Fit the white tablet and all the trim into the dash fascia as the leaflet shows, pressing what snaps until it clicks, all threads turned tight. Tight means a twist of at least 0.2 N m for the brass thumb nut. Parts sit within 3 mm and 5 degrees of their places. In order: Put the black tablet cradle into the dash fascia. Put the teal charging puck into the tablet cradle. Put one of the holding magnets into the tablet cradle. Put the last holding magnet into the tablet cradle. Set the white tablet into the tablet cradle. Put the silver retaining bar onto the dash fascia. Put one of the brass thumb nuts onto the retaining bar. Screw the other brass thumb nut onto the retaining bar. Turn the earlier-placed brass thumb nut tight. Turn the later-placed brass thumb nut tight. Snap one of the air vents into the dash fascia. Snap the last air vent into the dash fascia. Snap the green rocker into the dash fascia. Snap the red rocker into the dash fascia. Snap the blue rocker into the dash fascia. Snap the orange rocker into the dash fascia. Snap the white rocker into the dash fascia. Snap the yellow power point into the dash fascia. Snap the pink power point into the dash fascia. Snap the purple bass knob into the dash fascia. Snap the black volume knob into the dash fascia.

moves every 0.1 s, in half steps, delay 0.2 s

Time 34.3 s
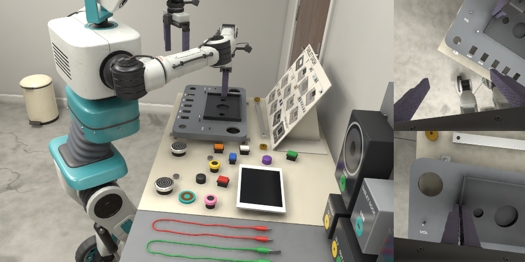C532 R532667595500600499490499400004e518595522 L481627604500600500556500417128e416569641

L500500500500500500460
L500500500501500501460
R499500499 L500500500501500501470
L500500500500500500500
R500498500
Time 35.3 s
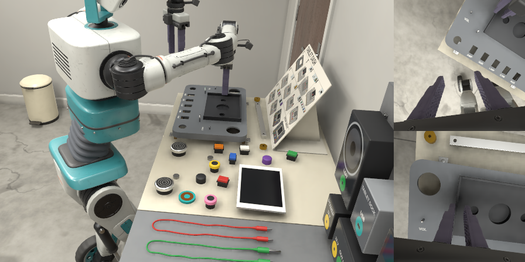C532 R533661590500600499490499400018e522591517 L481627604500600501556500417064e416569641

R536478391501500501500e547478392 L518496470
R536484388e538484387 L533510448500498500500
R538486387e526488389 L546526426500496500500
R538486387 L555538412500496500500
R538486387 L559540408500496500500
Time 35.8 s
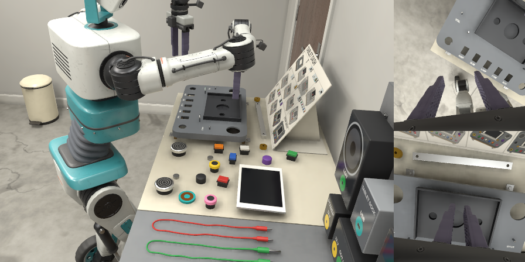C532 R544654558500600500490500400018e533585486 L489631590500600501557501418064e426567635

R538484387 L558542406499496499500
R536484388 L558542406499496499500
R536484388 L559544408499496499500e571514427
R538486390500500500500 L559544408499496499500
R538486390 L555542409499496499500
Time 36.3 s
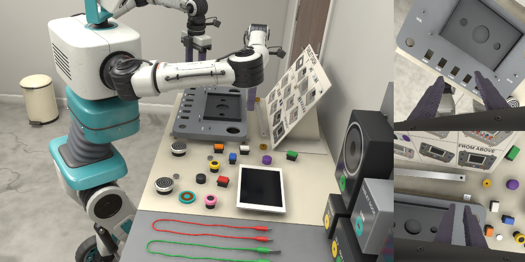C532 R553650530500600500490500400018e532585457 L504641567499600500560501420064e449571617

R534486395 L552540415499496499500
R526492416 L544536433
R521498440 L532530452
R513502464 L518522475
R505506482 L508516490
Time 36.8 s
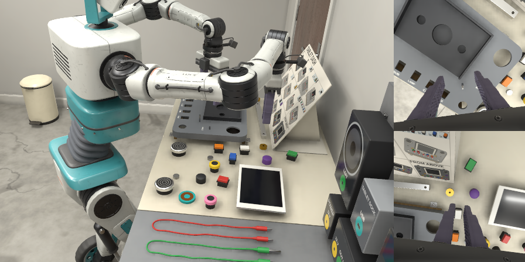C532 R561648504500600501490501400018e526588438 L516652546499600500562501422064e462578596

R502506493 L503508497500498500500
R501502499
hold
hold
hold
B500500495
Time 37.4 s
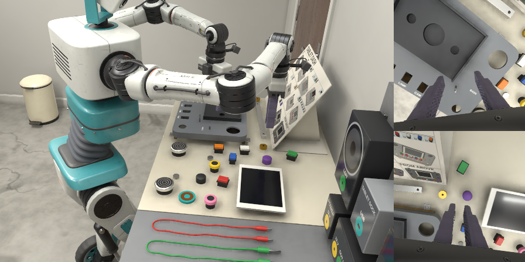C532 R562648502500600500490500400018e525589437 L517654544499600500563501422064e463580595

B500500486
B500500475
R500500497 L501500499 B500500466
B500500457
L500500497 B500500449
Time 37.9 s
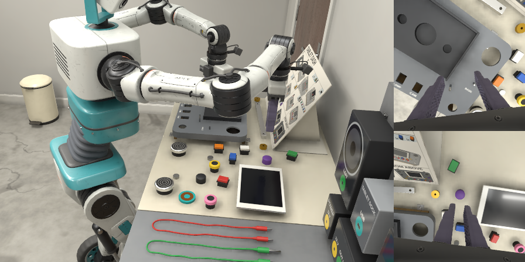C532 R561648491500600500483500401018e519589429 L519654537499600500557501418064e468580591

R499500499 B500500441
B500500435
B500500430
B500500427
B500500424
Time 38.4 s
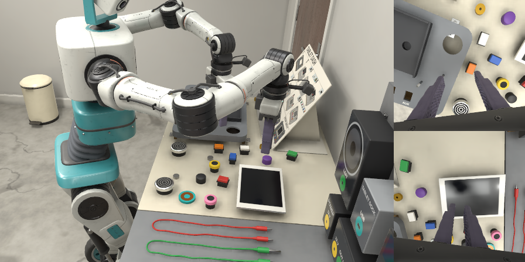C532 R549648454500600500458500409018e496589406 L521654508499600500534501406064e484580576

R499500499 L500500500499502499500 B500500422
B500500422
B500500423
B500500426
B500500430
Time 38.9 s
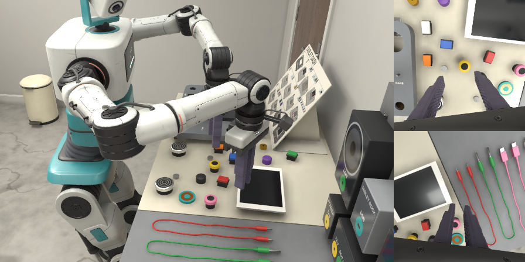C532 R527648419500600500435500424018e459589387 L515654480499600500506500400064e498580553

B500500434
B500500440
R501500501 B500500448
B500500457
B500500465
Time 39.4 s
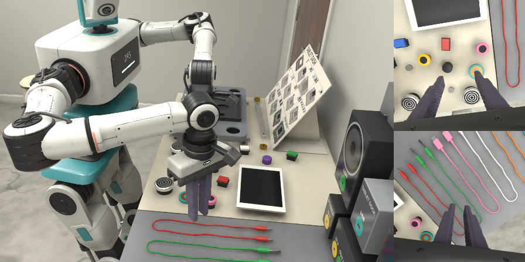C532 R500649395500600500419500442018e426589380 L503654456500600500482500402064e505580531

L501500501500498500500 B500500474
R501500501 B500500484
R504500502 L501500501
hold
hold
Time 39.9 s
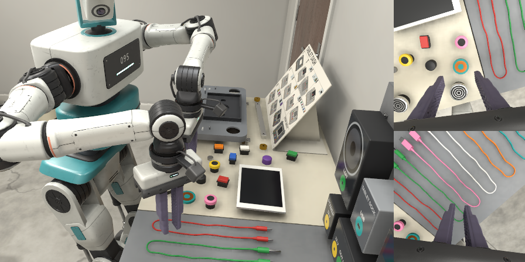C532 R489649388500600500414500449018e415589379 L497654449500600501474500403064e506580523

hold
hold
L499516499
L497534497
L496556496500502500500
L496570493
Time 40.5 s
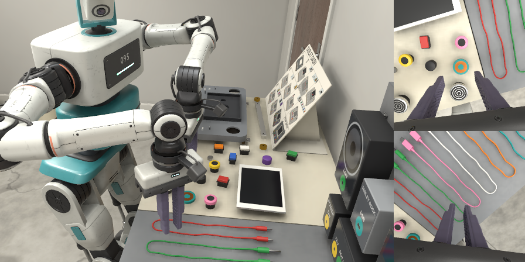C532 R490648388500600500414500449018e415589379 L497657449500600500474500403064e506582523

L497564494499502499500
L499550499
L500532500
L500518500
L500508500
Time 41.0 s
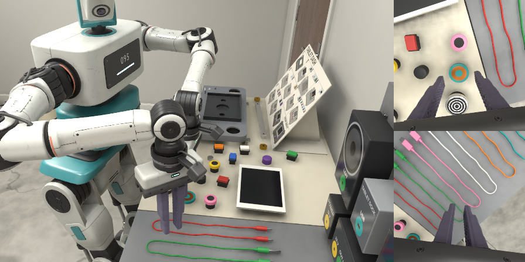C532 R490648388500600500414500449018e415589379 L496672448500600500473500404064e506590521

hold
hold
hold
L501514499
L503528500500500503500
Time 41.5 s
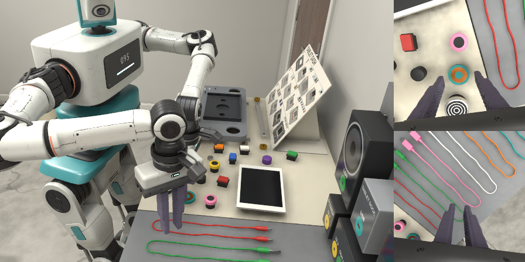C532 R490648388500600500414500449018e415589379 L497674448500600500473500404064e506590521

L501530501
L501522501
L500512500
hold
hold
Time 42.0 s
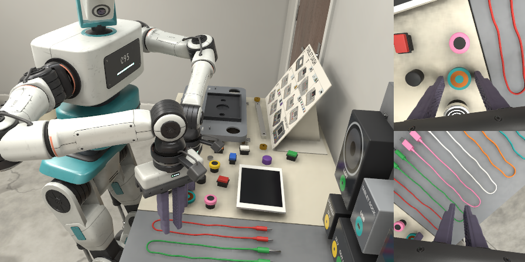C532 R490648388500600500414500449018e415589379 L497680448499600500473500404064e506594520

L500500500500500500460
L500500500500500500460
L500500500500500500460
hold
L500498500500500500460
L500498500500500500490
L499496501500500500490
L500482503500500500490
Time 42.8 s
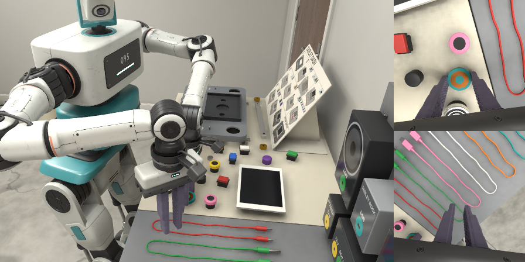C532 R490649388500600500414500449018e415589379 L497680448499600500473500404048e506594520

L504462510
L510448537
L517444569500502500500
L526458593
L529476612e541464601
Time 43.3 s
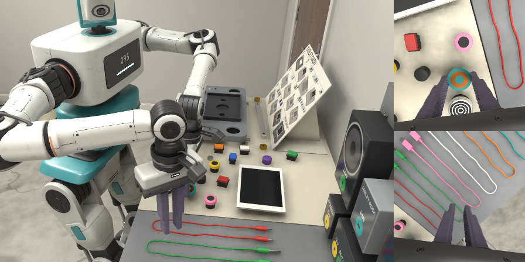C532 R489649388500600500414500449018e415589379 L498671454499600499473499404048e511586529

L530484619
L531486620503500500500
L533488622
L531488623
L530486622e497488622
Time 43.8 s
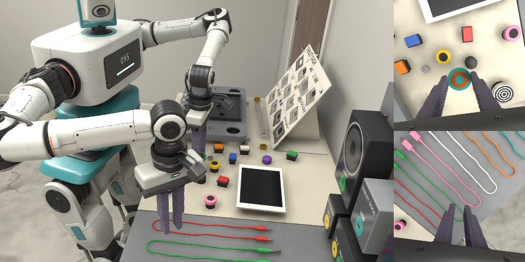C532 R490649388500600500414500449018e415589379 L507664485500600499472499404048e520579561

L531488620e488494620
L533488622e476498622
L533488622
L531486620
L531486620
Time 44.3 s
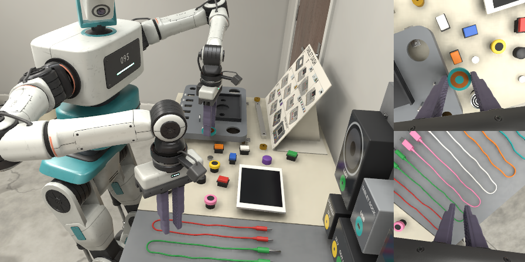C532 R490649388500600500414500449018e415589379 L516660518500600499472499404048e516578596

L531488623503502500500
L531488623e432526597
L531490620e430526583
L530494613e432530571
L524510592
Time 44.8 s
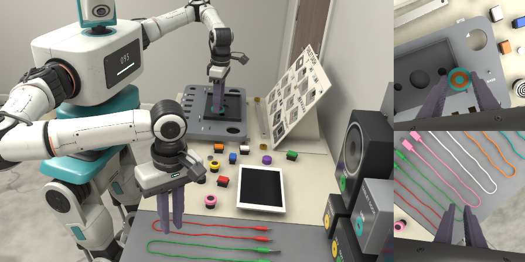C532 R490648388500600500414500449018e415589379 L524656551500600499471499404048e498586625

L518524565
L511528536
L504522513501500499500
hold
L500502500
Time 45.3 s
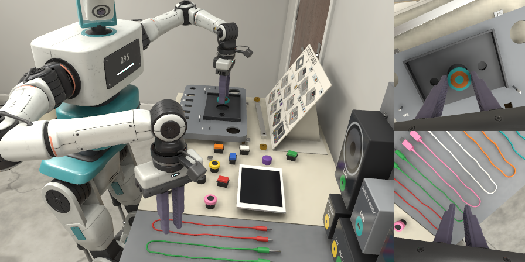C532 R490648388500600500414500449018e415589379 L529661569500600500471500404048e489592633

hold
hold
L500518500
L499532501
L499532501
L500522500
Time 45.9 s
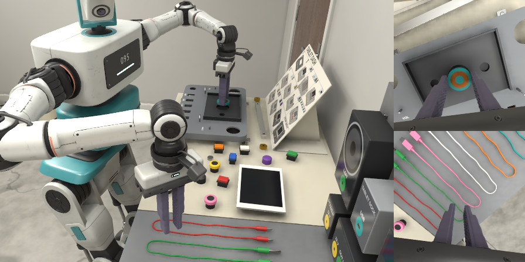C532 R490648388500600500414500449018e415589379 L529664569500600500471500404048e490593633

L500510500
L500502500
hold
hold
L500502500501500501514
hold
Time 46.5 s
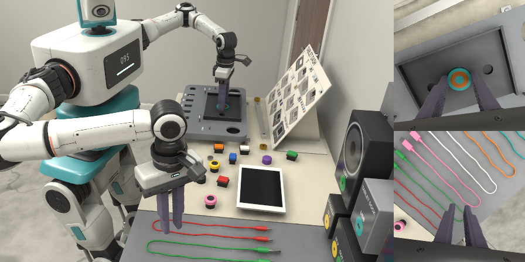C532 R490649388500600500414500449018e415589379 L529668569500600500471500404048e490593633

hold
hold
L499492496
L495474488
L485466463
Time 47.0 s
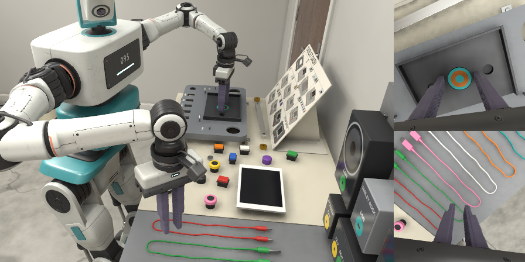C532 R490649388500600500414500449018e415589379 L529667569500600500471500404062e490593632

L469470425e543470464
L458482398e562460441
L451494385499498501500e569458424
L449500382e569462410
L449500382e567468395
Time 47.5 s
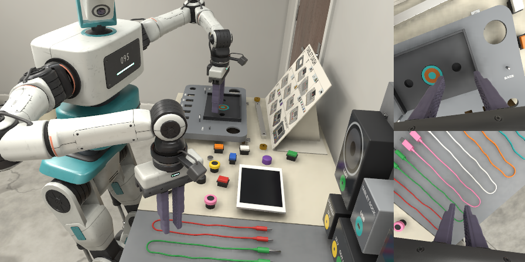C532 R490649388500600500414500449018e415589379 L519661544500600501472501404062e503584620

L449500379e560472385
L449500379e549476376
L449500379e538482370
L449500379e527488370
L450500377e514492368
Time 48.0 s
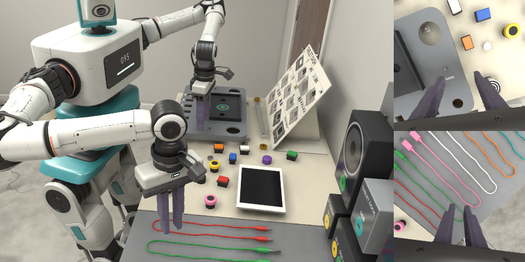C532 R490649388500600500414500449018e415589379 L505661515500600501472501404062e518576586

L450500377e502496368
L452502379
L453508383497498500500
L460524403
L473544432
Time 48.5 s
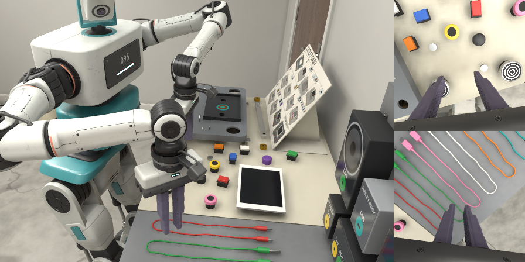C532 R490649388500600500414500449018e415589379 L491662482500600501473501404062e517576550

L488550460
L498538483
L502520496
L501506499
hold
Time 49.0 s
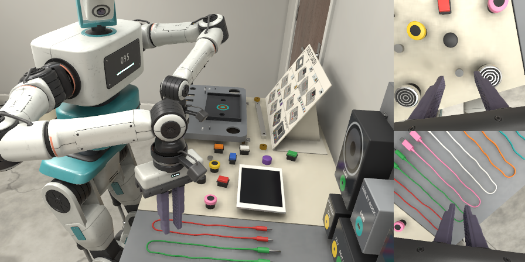C532 R490648388500600500414500449018e415589379 L487672472500600500473500404062e515582538

hold
L500500500500500500472
hold
hold
hold
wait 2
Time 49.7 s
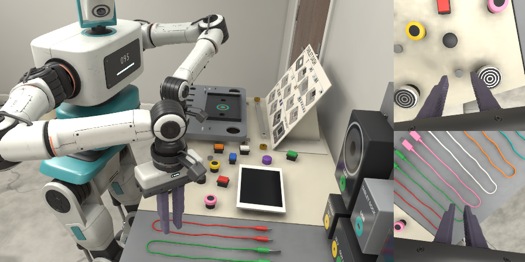C532 R490649388500600500414500449018e415589379 L487672472500600500473500404034e515583539

L500506500
L503516500
L503526500
L501532501
L500530500e499510493
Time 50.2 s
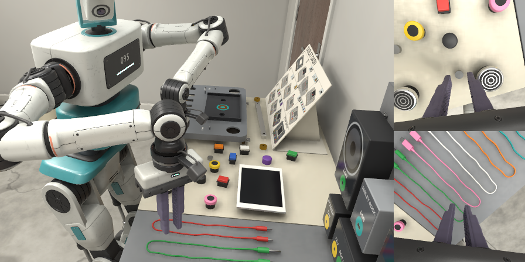C532 R490649388500600500414500449018e415589379 L487675472500600500473500404034e515584538

L500522500
L500512500
hold
hold
hold
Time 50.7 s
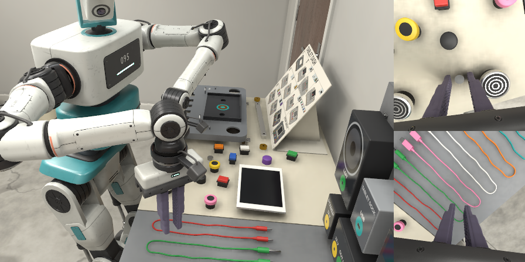C532 R490649388500600500414500449018e415589379 L487680472500600500473500404034e515586537

L500500500500500500466
hold
hold
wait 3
L501490501
L503472503
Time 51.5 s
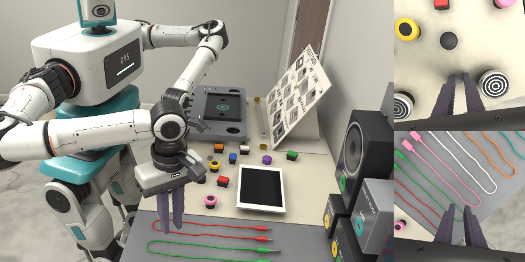C532 R490649388500600500414500449018e415589379 L487680472500600500473500404018e515586537

L509456516
L519444542
L532446568
L543462588
L548476600e515480611
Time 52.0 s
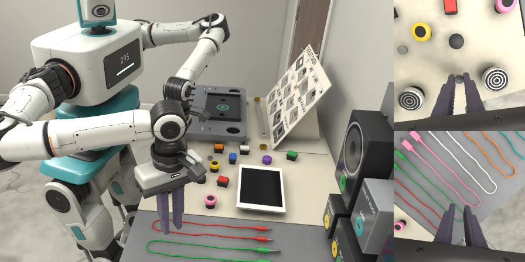C532 R490649388500600500414500449018e415589379 L491670479500600499473499404018e518579549

L549482604e506484616
L550482606e497492619
L552482604e489500621
L553482606e478500618
L550484606e469506615
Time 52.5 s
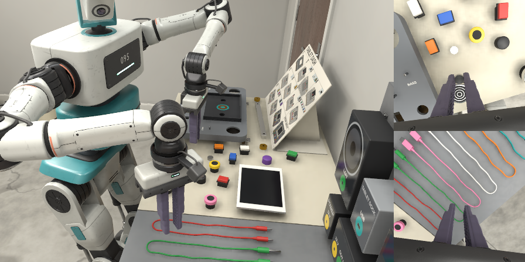C532 R490649388500600500414500449018e415589379 L504663506499600499473499404018e519577582

L550482606e461510609
L553482606e454514601
L552484604e451520591
L551488603e448524583
L544498587e456522562
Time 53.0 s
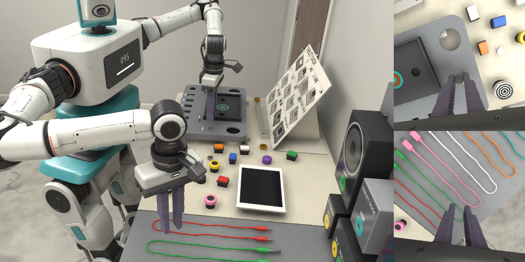C532 R490648388500600500414500449018e415589379 L519658536499600499473499404018e507580612

L531516564
L521524538
L509524516
L501516504
hold
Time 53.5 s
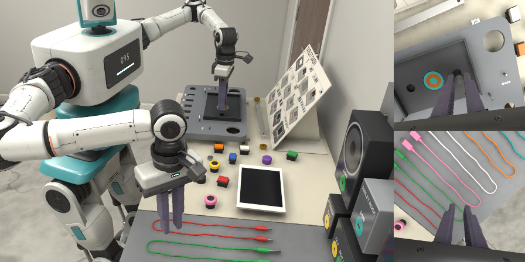C532 R490649388500600500414500449018e415589379 L528660553499600500473500404018e500586623

hold
hold
L501514499
L501530499
L501530501
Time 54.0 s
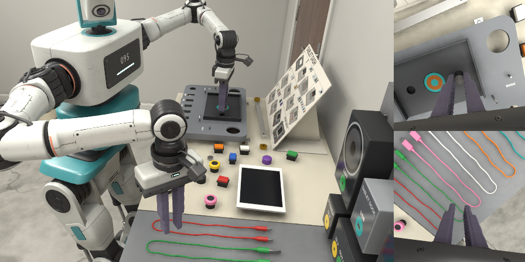C532 R490648388500600500414500449018e415589379 L528663553500600500473500404018e500586623

L500520500499500499500
L499510501
hold
hold
hold
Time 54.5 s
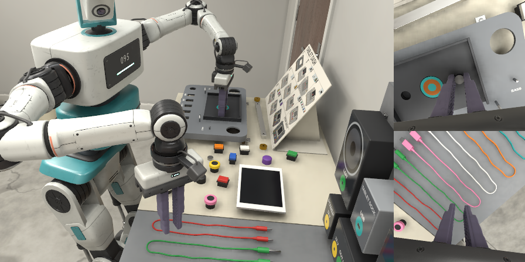C532 R490649388500600500414500449018e415589379 L528668554500600500473500404018e501588623

L500500500500500500514
hold
hold
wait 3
L500490497
L500474494
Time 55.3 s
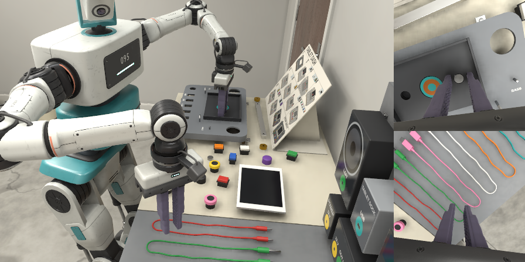C532 R490649388500600500414500449018e415589379 L528668554500600500473500404032e501588623

L495464474
L487460444e529466460
L482468419
L478484398
L477498389
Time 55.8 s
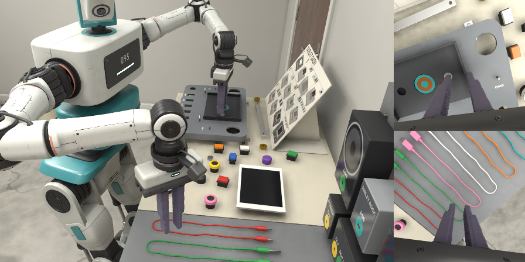C532 R490648388500600500414500449018e415589379 L525659542500600500473500404032e506582615

L475502387e547476395
L475502387499500501500e538478390
L477502389
L478516398
L481540417
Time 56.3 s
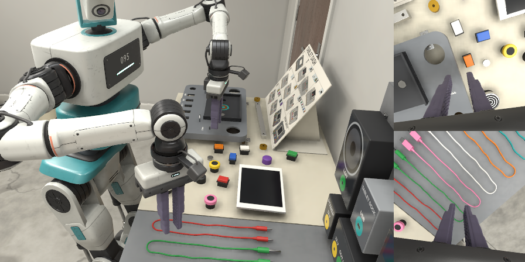C532 R489649388500600500414500449018e415589379 L518659511500600501473500404032e518576584

L488556443
L496558471
L499546493
L500528500
L500514500
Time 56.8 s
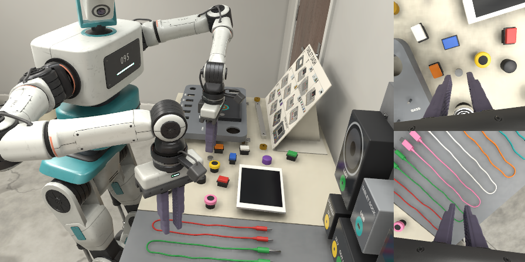C532 R490649388500600500414500449018e415589379 L515672498499600500473500404032e522583569

L500506500
L501502501
hold
hold
L501514501
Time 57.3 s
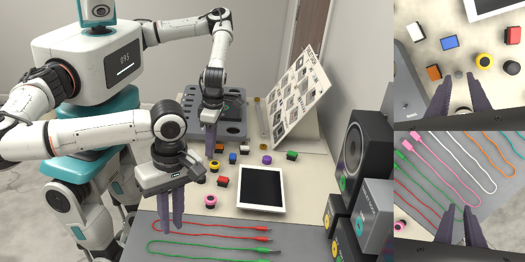C532 R490648388500600500414500449018e415589379 L515674498500600500473500404032e522584569

L501530501e502508493
L501532501
L501522501
L500512500
hold
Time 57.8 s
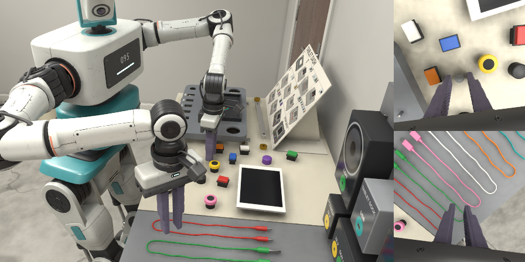C532 R490649388500600500414500449018e415589379 L515680498500600500473500404032e522586568

hold
hold
L499498501501500499468
hold
L500500500
hold
